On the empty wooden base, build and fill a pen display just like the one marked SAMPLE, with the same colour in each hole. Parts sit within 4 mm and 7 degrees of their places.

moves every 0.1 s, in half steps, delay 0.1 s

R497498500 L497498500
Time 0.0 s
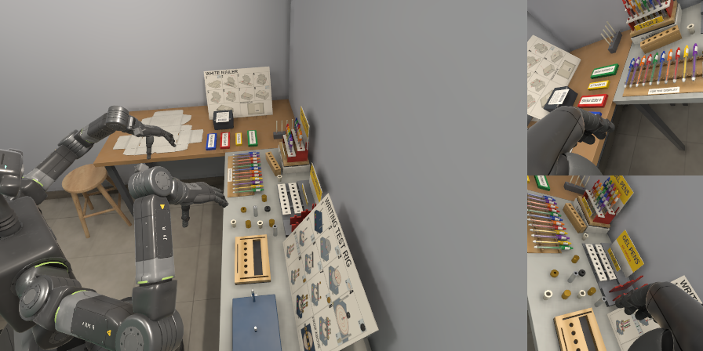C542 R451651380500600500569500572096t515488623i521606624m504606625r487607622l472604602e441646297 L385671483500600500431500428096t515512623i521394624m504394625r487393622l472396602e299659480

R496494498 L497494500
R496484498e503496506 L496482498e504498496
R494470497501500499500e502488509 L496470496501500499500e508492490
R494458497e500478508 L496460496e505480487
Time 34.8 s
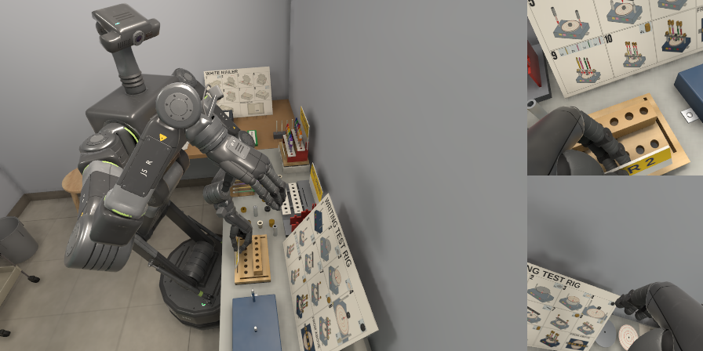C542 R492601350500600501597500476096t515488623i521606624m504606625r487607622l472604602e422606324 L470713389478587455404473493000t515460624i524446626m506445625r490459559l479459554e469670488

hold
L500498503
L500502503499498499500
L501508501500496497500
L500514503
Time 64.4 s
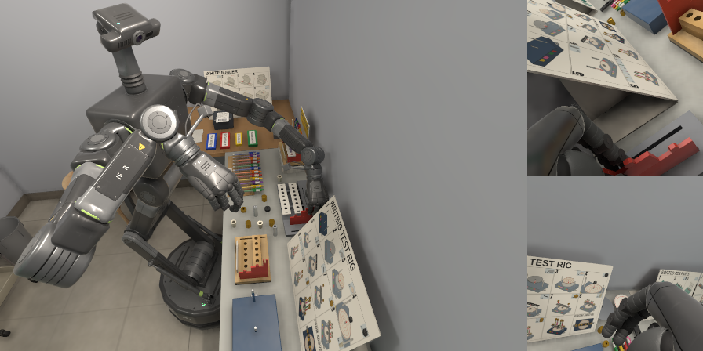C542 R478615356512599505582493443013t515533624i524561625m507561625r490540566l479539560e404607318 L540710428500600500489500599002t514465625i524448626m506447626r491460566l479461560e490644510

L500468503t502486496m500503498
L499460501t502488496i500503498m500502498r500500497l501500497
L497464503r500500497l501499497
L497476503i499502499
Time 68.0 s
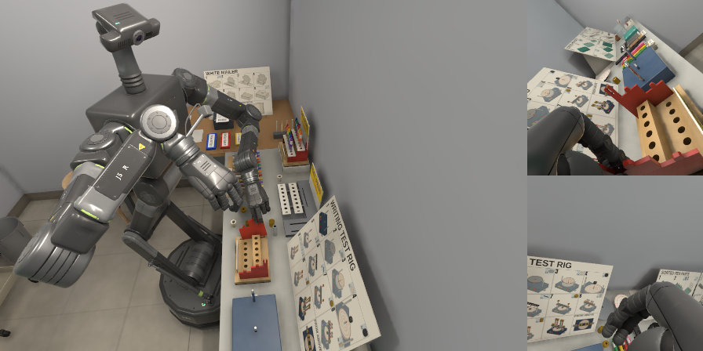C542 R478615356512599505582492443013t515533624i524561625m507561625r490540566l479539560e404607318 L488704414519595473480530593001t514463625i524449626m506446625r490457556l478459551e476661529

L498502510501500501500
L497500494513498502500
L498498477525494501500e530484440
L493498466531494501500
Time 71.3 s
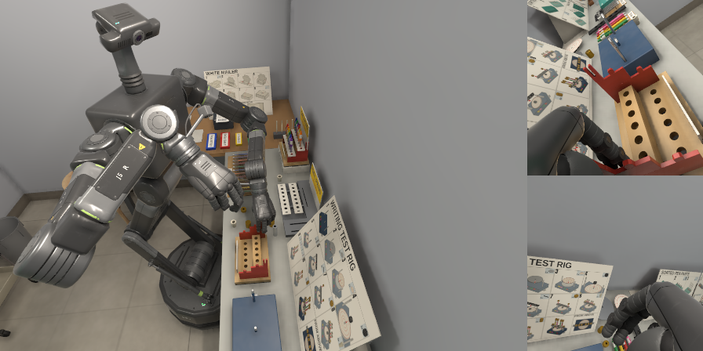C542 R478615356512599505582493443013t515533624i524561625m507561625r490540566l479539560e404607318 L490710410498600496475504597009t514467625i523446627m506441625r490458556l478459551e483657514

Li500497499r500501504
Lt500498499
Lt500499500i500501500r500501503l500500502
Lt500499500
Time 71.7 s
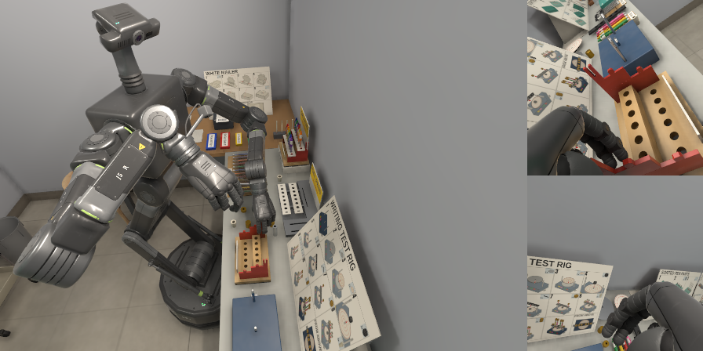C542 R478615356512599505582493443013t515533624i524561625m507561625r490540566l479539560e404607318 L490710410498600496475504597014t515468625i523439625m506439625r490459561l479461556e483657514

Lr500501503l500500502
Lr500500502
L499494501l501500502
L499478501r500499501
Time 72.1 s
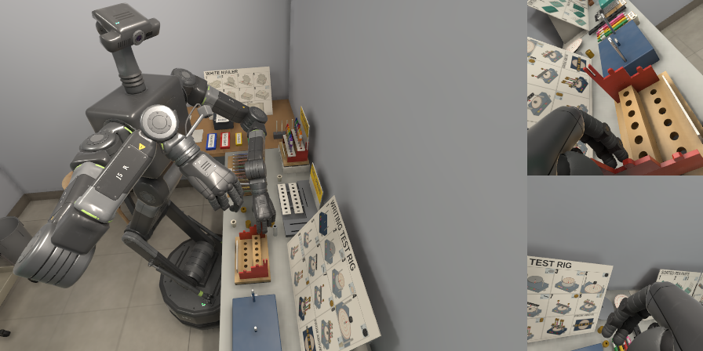C542 R478615356512599505582493443013t515533624i524561625m507561625r490540566l479539560e404607318 L490710410498600496475504597013t515467625i523439626m506439625r490460565l478461558e483657514

L500458503
L501438507r500500501
L502420514e525460510
L505404520
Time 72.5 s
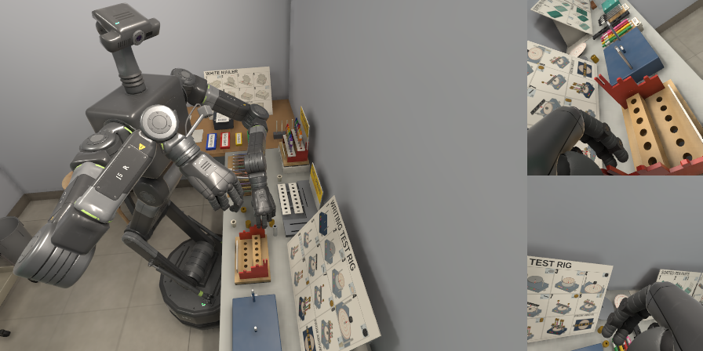C542 R478615356512599505582493443013t515533624i524561625m507561625r490540566l479539560e404607318 L490700410498600495475504597013t515467625i523439626m506439625r490460566l479461560e485654515

L506398524
L504394526
L504394529
L506394527
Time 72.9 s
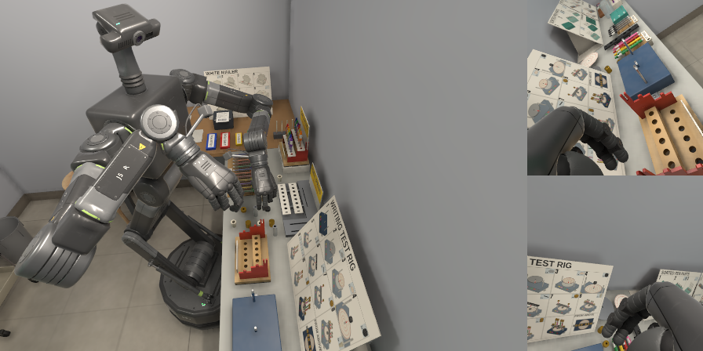C542 R478615356512599505582493443013t515533624i524561625m507561625r490540566l479539560e404607318 L491679415499600495475504597013t515467625i523439626m506439625r490460566l479461560e490644518

L506394527
L504392526
L506394527e515434511
L506394527
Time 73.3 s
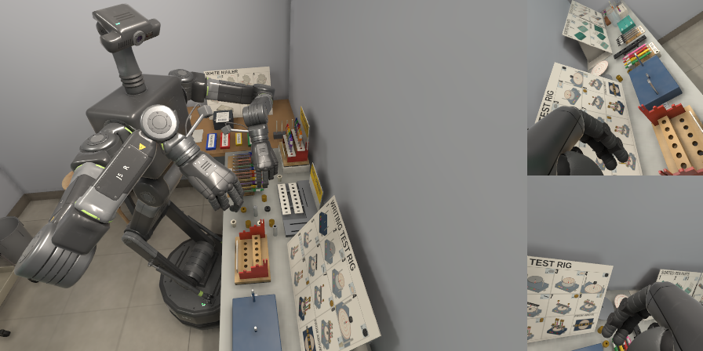C542 R478615356512599505582493443013t515533624i524561625m507561625r490540566l479539560e404607318 L492657420499600495475504597013t515467625i523439626m506439625r490460566l479461560e493633521

L504394529
L504394529
L506394527
L507394529
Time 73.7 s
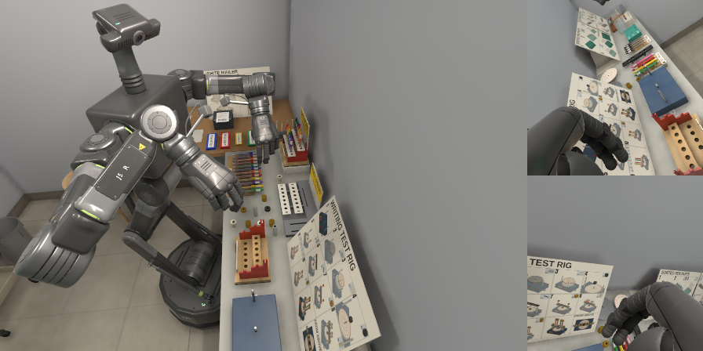C542 R478615356512599505582493443013t515533624i524561625m507561625r490540566l479539560e404607318 L494635426499600495475504597013t515467625i523439626m506439625r490460566l479461560e495620524

L507398534
L510406550
L517422569
L523446587
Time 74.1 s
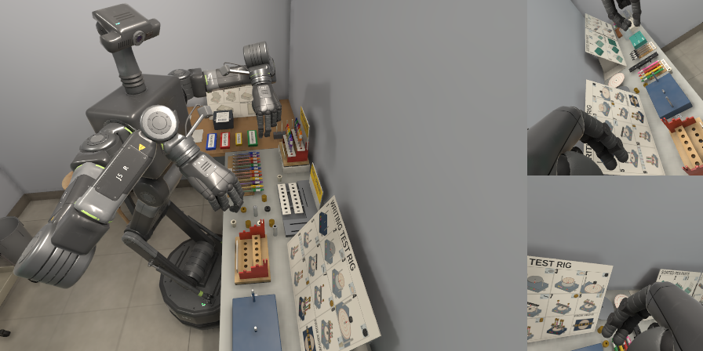C542 R478615356512599505582493443013t515533624i524561625m507561625r490540566l479539560e404607318 L496615434499600495475504597013t515467625i523439626m506439625r490460566l479461560e495609526

L527470600
L526488606
L526496606e465510580
L526498606e461510576
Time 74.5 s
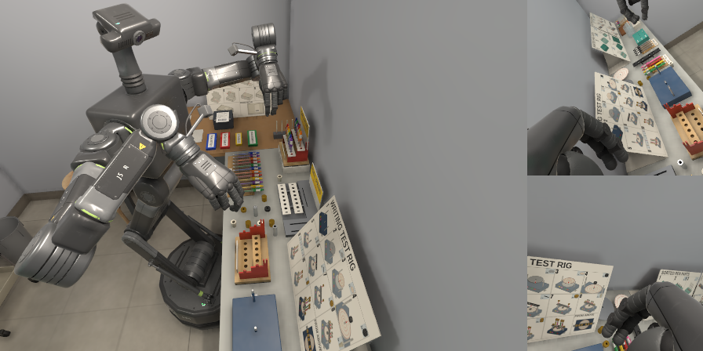C542 R478615357512599505582493443013t515533624i524561625m507561625r490540566l479539560e404607318 L501610454498600495475505597013t515467625i523439626m506439625r490460566l479461560e491608540

L526498603e457508574
L525500596e460508560
L523498587
L517500569
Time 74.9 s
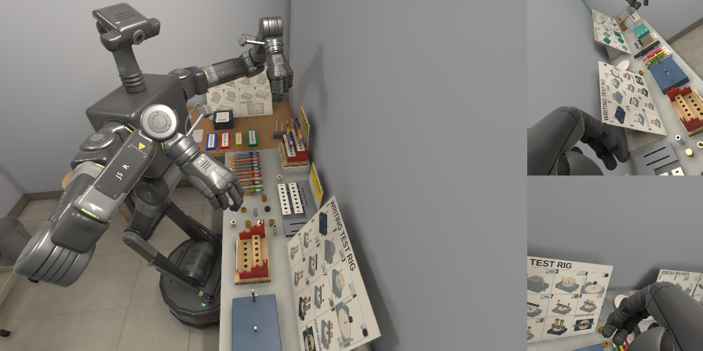C542 R478615357512599504582492443013t515533624i524561625m507561625r490540566l479539560e404607318 L507610475498600495475505597013t515467625i523439626m506439625r490460566l479461560e482610556

L512496546
L505500523
hold
hold
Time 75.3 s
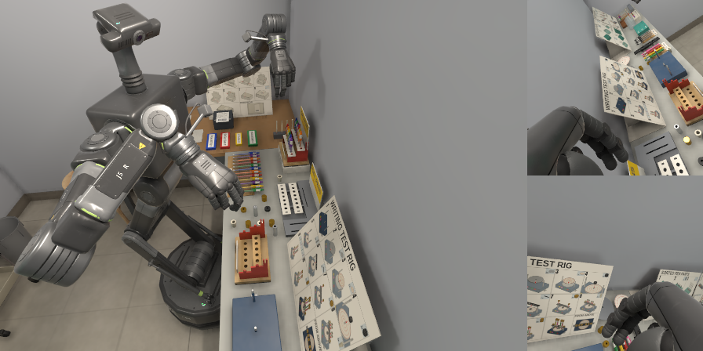C542 R478615357512599504582492443013t515533624i524561625m507561625r490540566l479539560e404607318 L509610483498600495475504597013t515467625i523439626m506439625r490460566l479461560e477612561

hold
hold
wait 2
L499498499
hold
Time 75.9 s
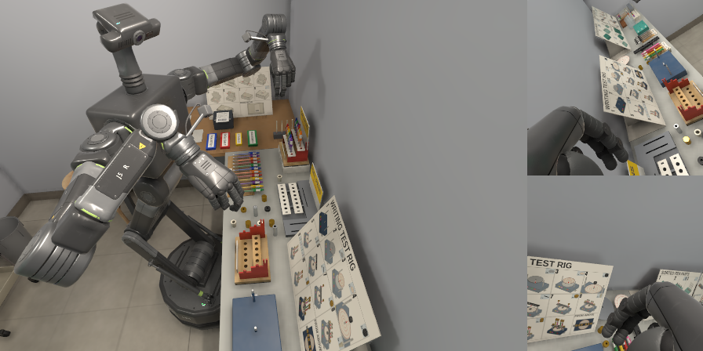C542 R478615357512599504582492443013t515533624i524561625m507561625r490540566l479539560e404607318 L509610483498600495475504597013t515467625i523439626m506439625r490460566l479461560e477612561

hold
hold
Re490490498
Re482478498
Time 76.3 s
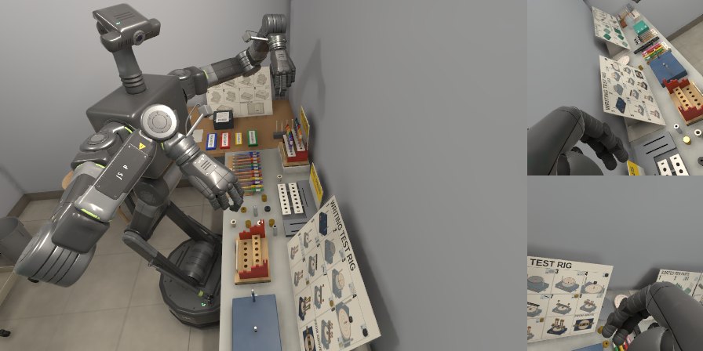C542 R478615357512599504582493443013t515533624i524561625m507561625r490540566l479539560e404607318 L509610483498600495475504597013t515467625i523439626m506439625r490460566l479461560e477612561

Re479474498
Re480476499
Re484476501
Re482476501
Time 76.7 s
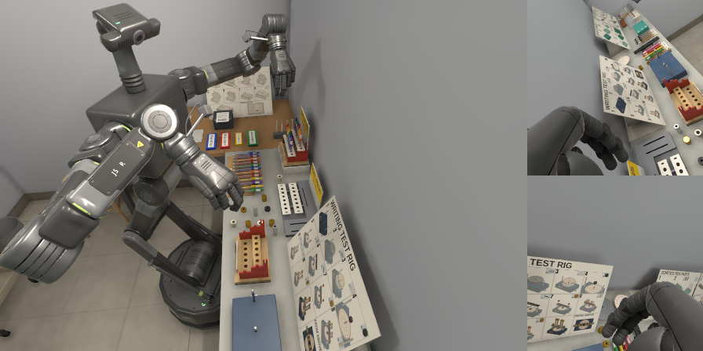C542 R478615357512599504582492443013t515533624i524561625m507561625r490540566l479539560e400602318 L509610483498600495475504597013t515467625i523439626m506439625r490460566l479461560e477611561

Re482474501
Re482478501
Re486478502
hold
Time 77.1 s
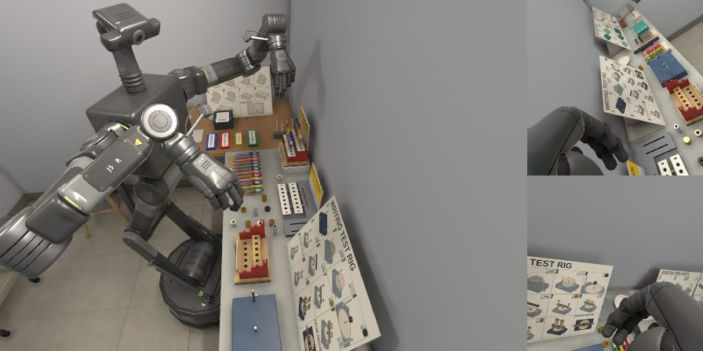C542 R478615357512599504582492443013t515533624i524561625m507561625r490540566l479539560e397597318 L509610483498600495475504597013t515467625i523439626m506439625r490460566l479461560e477611561

hold
hold
R505512514500496500500t500496500i500504500m500504500
R511526533500492500500t500490500i500509500m500509500e515496502
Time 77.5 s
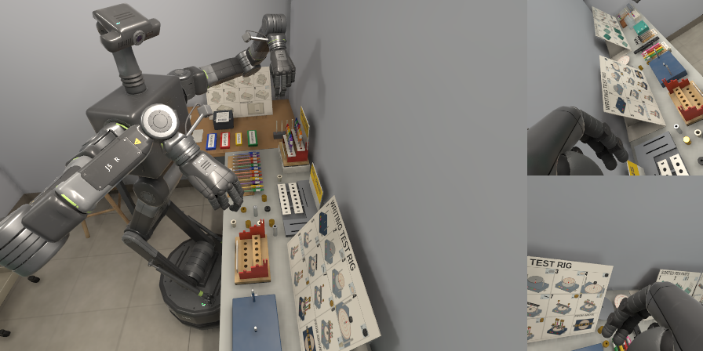C542 R478615357512599505582492443013t515533624i524561625m507561625r490540566l479539560e396596319 L509610483498600495475504597013t515467625i523439626m506439625r490460566l479461560e477612561

R517544555499490501500t500486500i500514500m500514500e531490504
R522556569497488500500t500489500
R526566579499486501500
R527568581499484501500
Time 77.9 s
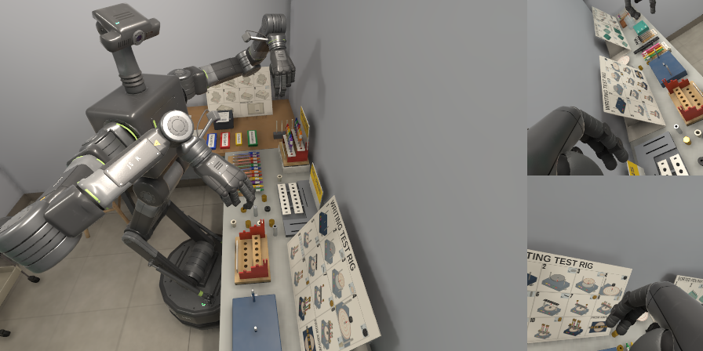C542 R482626369511599504586492450040t515520625i524575625m507575625r490540566l479539560e402594320 L509610483498600495475504597013t515467625i523439626m506439625r490460566l479461560e477611561

R527568581499484501500
R527570581499484501500e581504526
R526570582499484501500e583504532
R526570582499484501500
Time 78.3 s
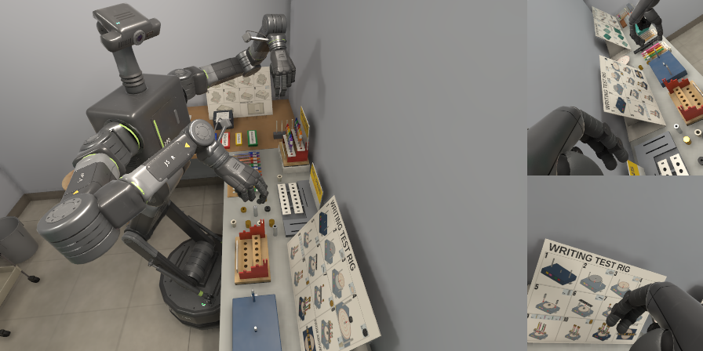C542 R488640385509599504592493460043t515518625i524576625m507576625r490540566l479539560e418595324 L509610483498600495475504597013t515467625i523439626m506439625r490460566l479461560e477611561

R527570583499484501500
R527570581499484501500
R526568579499484501500
R525568580499484501500e574530554
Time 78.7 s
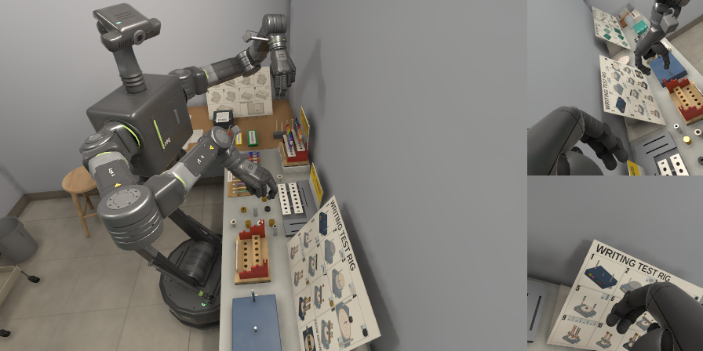C542 R494656403507600503596494472043t515518625i524576625m507576625r490540566l479539560e436599333 L509610483498600495475504597013t515467625i523439626m506439625r490460566l479461560e477611561

R525568580499484501500e569530558
R526568582497484500500e566536564
R527568581499484499500
R526570579500484500500
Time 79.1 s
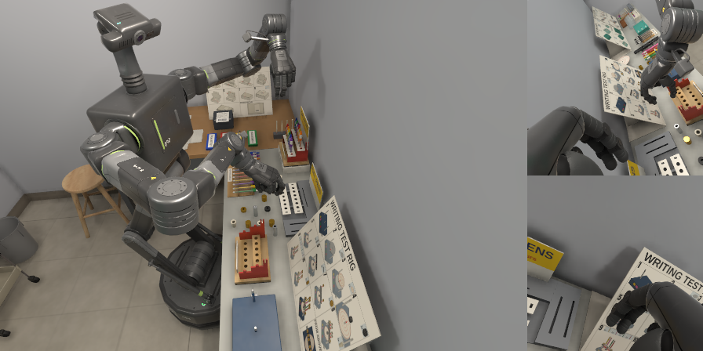C542 R500671420505600502598495483043t515518625i524576625m507576625r490540566l479539560e451606346 L509610483498600495475504597013t515467625i523439626m506439625r490460566l479461560e477612561

R526566579499484501500e546542569
R526568579499484501500e542542573
R527568581499484501500e538540577
R526570579499484501500e531546575
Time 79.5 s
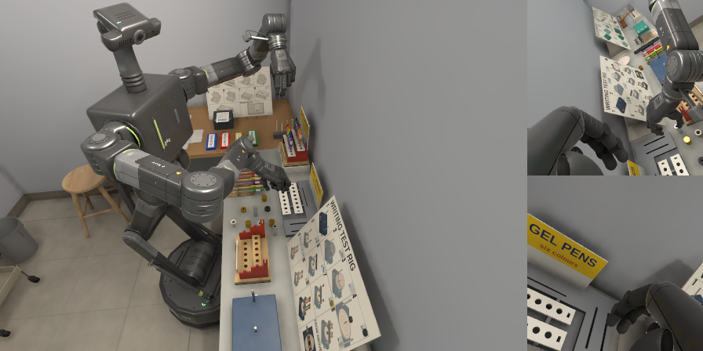C542 R506685437504600502600496495043t515518625i524576625m507576625r490540566l479539560e461615361 L509610483498600495475504597013t515467625i523439626m506439625r490460566l479461560e477611561

R526566579500484500500e525546578
R526568576499486499500e519546577
R524568568499488499500e512546573
R519564556500488500500e506544563
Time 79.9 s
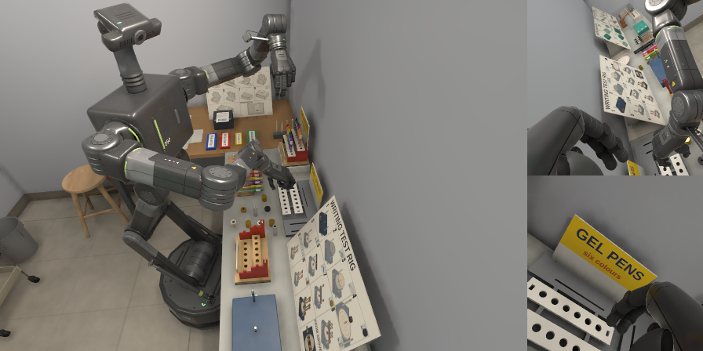C542 R511700454503600500600497506043t515518625i524576625m507576625r490540566l479539560e467625377 L509610483498600495475504597013t515467625i523439626m506439625r490460566l479461560e477611561

R513554532500492500500
R505542509
R500524497
hold
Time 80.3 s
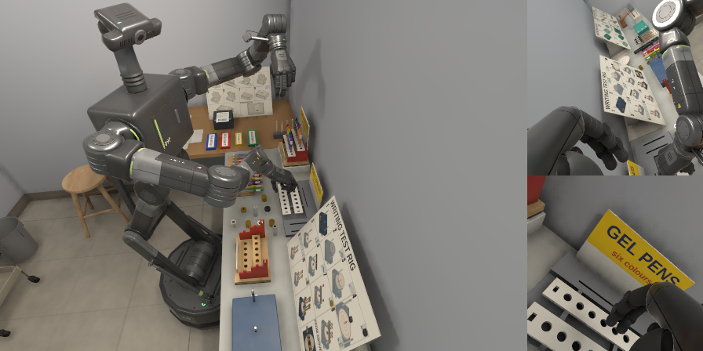C542 R513711460502600500599498510043t515518625i524576625m507576625r490540566l479539560e467632386 L509610483498600495475504597013t515467625i523439626m506439625r490460566l479461560e477611561

hold
hold
hold
hold
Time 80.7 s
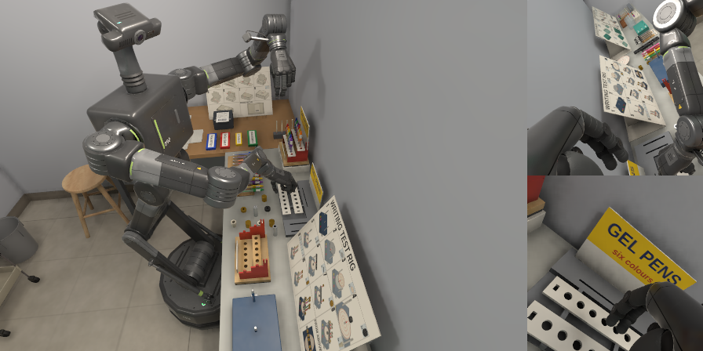C542 R513712460502600500599498510043t515518625i524576625m507576625r490540566l479539560e467633387 L509610483498600495475504597013t515467625i523439626m506439625r490460566l479461560e477611561

R499498496
R499496493
hold
hold
hold
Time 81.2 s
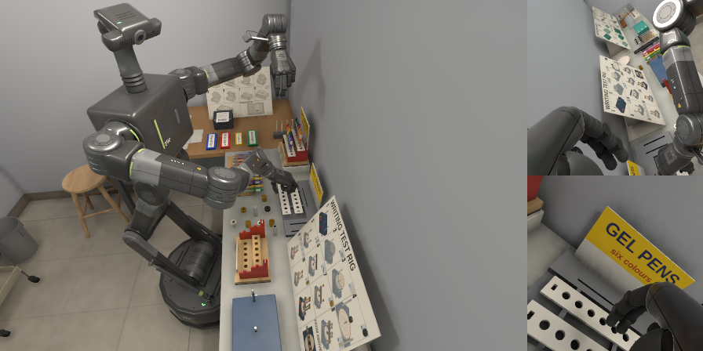C542 R514711459503600500599497510043t515518625i524576625m507576625r490540566l479539560e467633386 L509610483498600495475504597013t515467625i523439626m506439625r490460566l479461560e477611561

R497518500
R497538500
R497550500e483554508
R499548499e478560506
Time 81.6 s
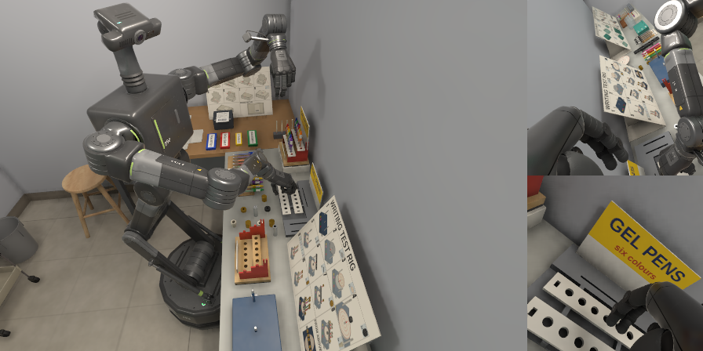C542 R514715460502600500599498510043t515518625i524576625m507576625r490540566l479539560e466636387 L509610483498600495475504597013t515467625i523439626m506439625r490460566l479461560e477611561

R499546499e477558507
R499534499e484540509
R497520500
R499504499
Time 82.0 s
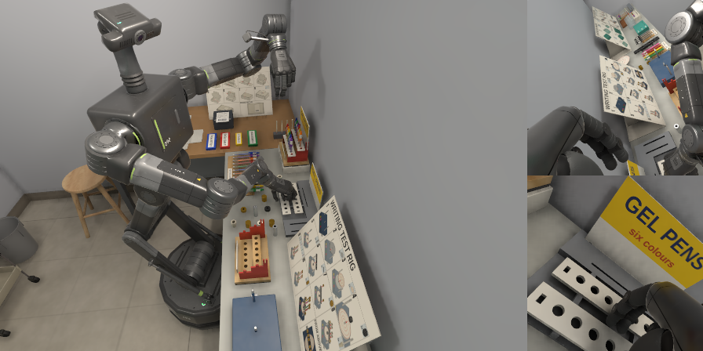C542 R514725460502600500599498510043t515518625i524576625m507576625r490540566l479539560e462647388 L509610483498600495475504597013t515467625i523439626m506439625r490460566l479461560e477612561

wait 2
R499496499
Rt500504500i500498500m500497500
Rt500506500i500495500m500495500
Rt500506500m500495500
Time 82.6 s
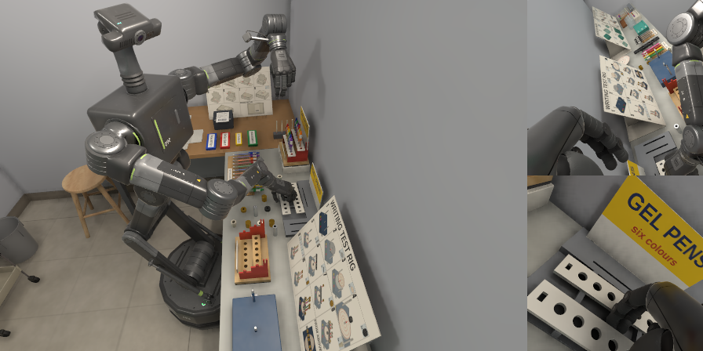C542 R514726460502600500599498510041t515519625i524575625m507575625r490540566l479539560e461647388 L509610483498600495475504597013t515467625i523439626m506439625r490460566l479461560e477612561

Rt500505500i500495500m500495500
Rt500501500i499500500m500499500
Rt500505499i500498500m500498499l500500499
Rt501510497i500496499m499496498r500500497l500500498
Rt501512497i500495499m499495498l501500497
Ri499495499r500500497
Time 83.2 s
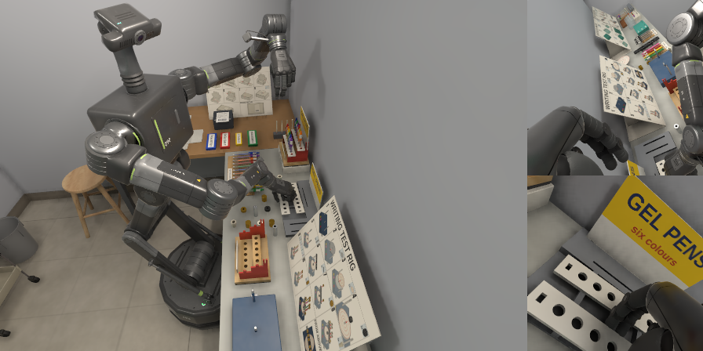C542 R514726460502600500599498510033t515524624i524571625m506571625r490540565l479539559e461647388 L509610483498600495475504597013t515467625i523439626m506439625r490460566l479461560e477612561

Ri499494499m500494499r500500497l501501497
R497494500r500500497
R499482499r500500497l500500498
R499468499t500511498m500494498r500500497l500500498
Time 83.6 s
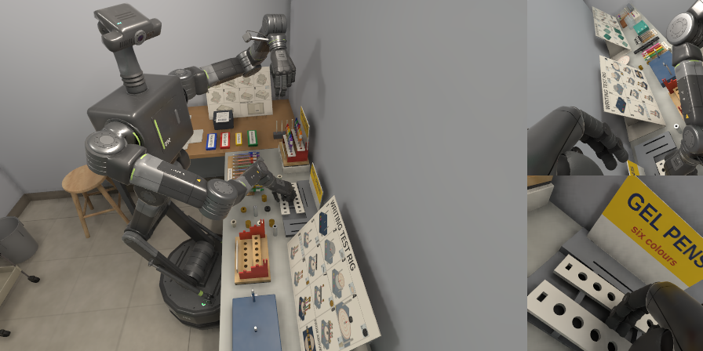C542 R514725460502600500599498510032t515524624i524571625m506571625r490540561l479540555e461647388 L509610483498600495475504597013t515467625i523439626m506439625r490460566l479461560e477612561

R499462499
R497466500r500501498l500501498
R499478499
hold
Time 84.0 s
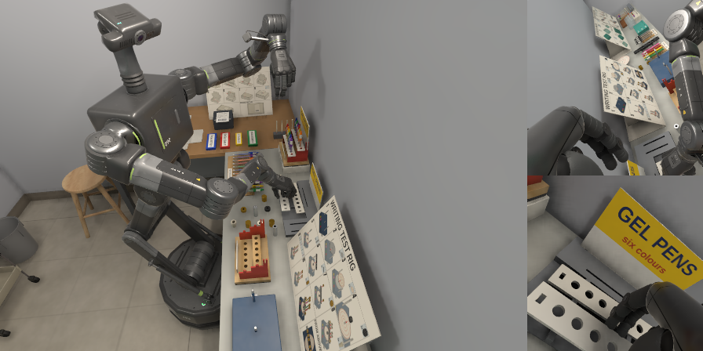C542 R514719460503600500599497510032t515524624i524571625m506570625r491540558l479540553e462644386 L509610483498600495475504597013t515467625i523439626m506439625r490460566l479461560e477612561

Rr499501499l500501499
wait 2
Rr500501499l500501499
R493488493
R489474483
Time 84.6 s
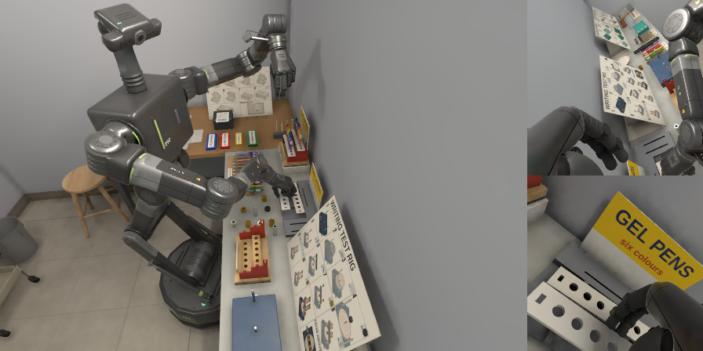C542 R514718460502600500599498510032t515524624i524571625m506570625r490542556l478542551e463644386 L509610483498600495475504597013t515467625i523439626m506439625r490460566l479461560e477612561

R483452469e505468463
R477434456e504456448
R471420448e499450436
R469414445e493450433
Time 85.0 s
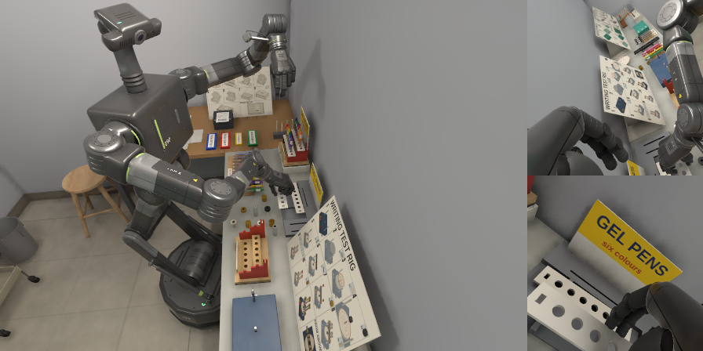C542 R510708453503600500599497510032t515524624i524571625m506570625r490542556l478542551e463638378 L509610483498600495475504597013t515467625i523439626m506439625r490460566l479461560e477611561

R466412442e488450433
R462418435e481448428
R458428424e470452422
R453444416501502501500e457458414
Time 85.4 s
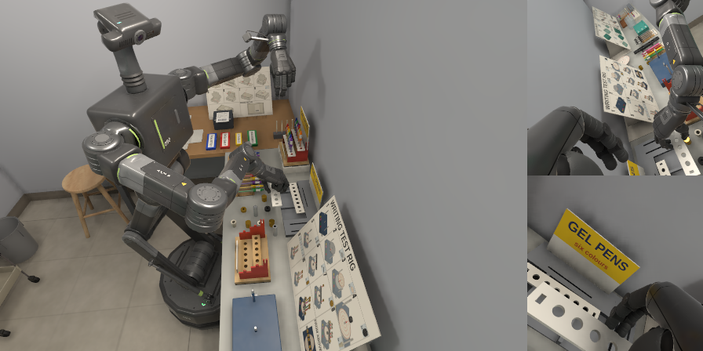C542 R503691440503600500599497510032t515524624i524571625m506570625r490542556l478542551e460628363 L509610483498600495475504597013t515467625i523439626m506439625r490460566l479461560e477611561

R449462408
R448480404
R446496403
R448510404e416488420
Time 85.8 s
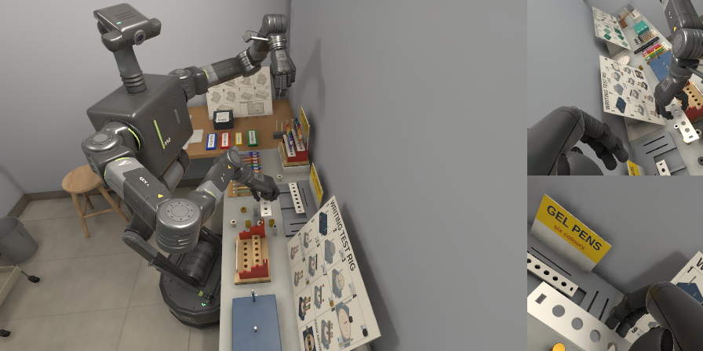C542 R494684421503600501600497509032t515524624i524571625m506570625r490542556l478542551e449622345 L509610483498600495475504597013t515467625i523439626m506439625r490460566l479461560e477612561

R448522407
R449534408
R452546411
R453556416501500501500
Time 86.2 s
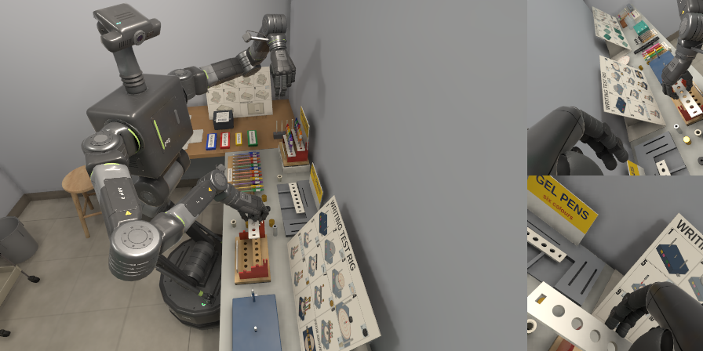C542 R483690402503600501600497509032t515524624i524571625m506570625r490542556l478542551e431621329 L509610483498600495475504597013t515467625i523439626m506439625r490460566l479461560e477612561

R458560427e418512469
R466564442e439512480
R478560461e466514493
R489550483
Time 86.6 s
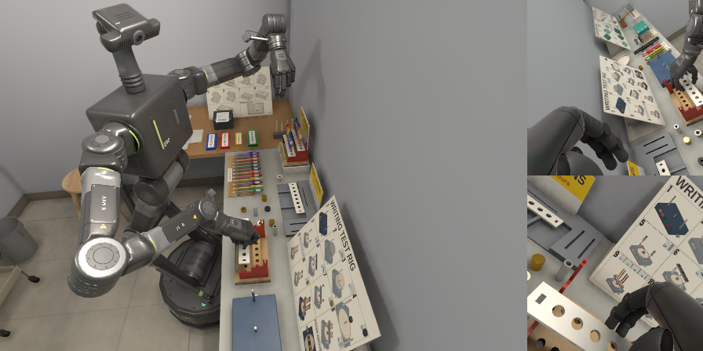C542 R476703388502600502600498509032t515524624i524571625m506570625r490542556l478542551e413624322 L509610483498600495475504597013t515467625i523439626m506439625r490460566l479461560e477612561

R499532496
R501514501
hold
hold
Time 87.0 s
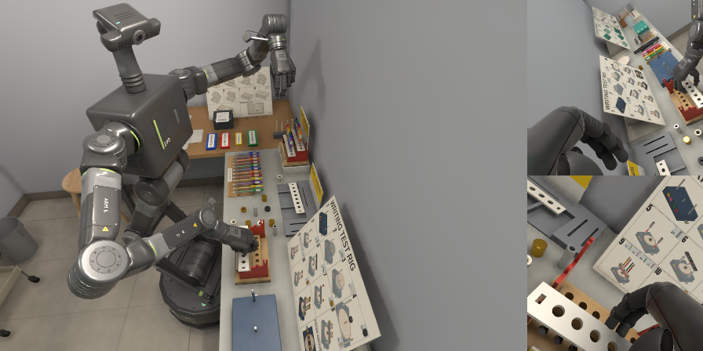C542 R475709386502600502600498509032t515524624i524571625m506570625r490542556l478542551e412627322 L509610483498600495475504597013t515467625i523439626m506439625r490460566l479461560e477611561

hold
R497498500
hold
hold
R499498501
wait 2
R501504501
R503508503
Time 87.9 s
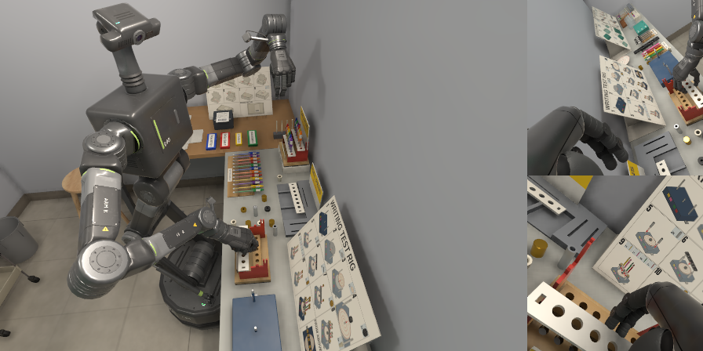C542 R475709386502600502600498509032t515524624i524571625m506570625r490542556l478542551e412627322 L509610483498600495475504597013t515467625i523439626m506439625r490460566l479461560e477611561

R501514501
R501516499
R499510496
R499504493
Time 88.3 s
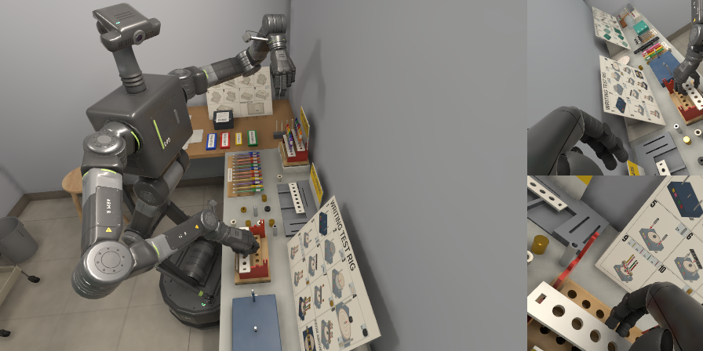C542 R476712387502600502600498509032t515524624i523570625m506570625r490542556l478542551e413629323 L509610483498600495475504597013t515467625i523439626m506439625r490460566l479461560e477611561

R499502490
R498504491
R497506497
R497504506
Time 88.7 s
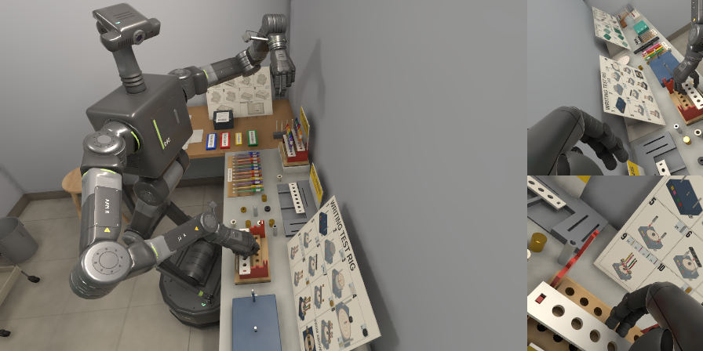C542 R476713385502600502600498509032t515524624i524570625m506570625r490542556l478542551e412629322 L509610483498600495475504597013t515467625i523439626m506439625r490460566l479461560e477611561

R498500507
hold
hold
hold
R500506500
